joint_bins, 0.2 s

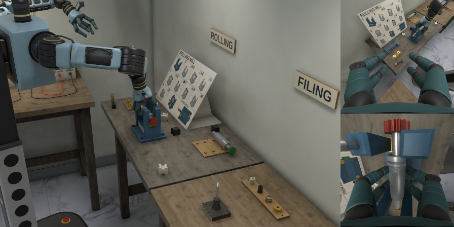R joints 84 40 -112 101 67 -66 -97, 489 -175 902, 20 -8 -98, -95 24 -21, 27, tips 19 -22 131, 19 21 130, -19 21 131, -19 -22 131. L joints 52 96 -45 110 -46 61 -143, 462 311 1189, 38 -66 -64, -87 -50 0, 47, tips 19 32 131, 19 -31 131, -19 -31 131, -19 31 131. Torso joints 790. Base. Camera -363 -1548 1681, 52 73 -44, 81 -58 0

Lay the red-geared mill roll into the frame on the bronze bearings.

126 130 128 128 128 132 126 27 128 128 128 128 128 128 128 128 128 128 128 128 128 128 128 128 128 128 128 107 128 128 128 128 128 128 128 128 128 128 128 128 128 128 128 128
